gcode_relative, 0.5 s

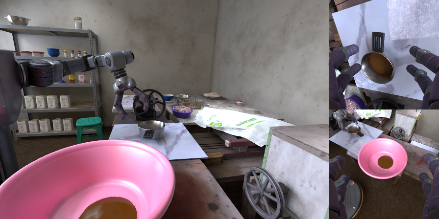R 558 -187 1215, 24 78 -58, 96 -27 4, 151, tips 22 -87 176, 22 87 176, -22 87 176, -22 -87 176. L 425 499 911, 30 17 -94, -78 -51 -35, 100, tips 22 59 176, 22 -60 176, -22 -60 176, -22 60 176. Camera 1009 -94 1136, -54 80 -26, 83 56 3

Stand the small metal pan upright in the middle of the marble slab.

T1 G91 G1 X-0.2 Y-0.3 Z0.0
T2 G91 G1 X-25.4 Y-19.8 Z16.1 A4.2 B-2.5 C1.1 S100.4
